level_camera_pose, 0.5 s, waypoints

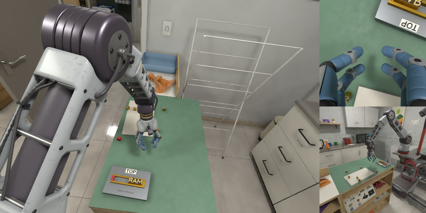R 8 634 413, 12 95 -29, -96 4 -26, 32, tips 18 -24 147, 18 24 146, -18 24 147, -18 -24 146. Base. Camera 730, 7 68 73, 100 -10 0
R502659353512595471404504474032t500500500i500500500m500500500r500500500 B500500500

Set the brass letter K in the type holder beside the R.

R509659369544587477436512424032
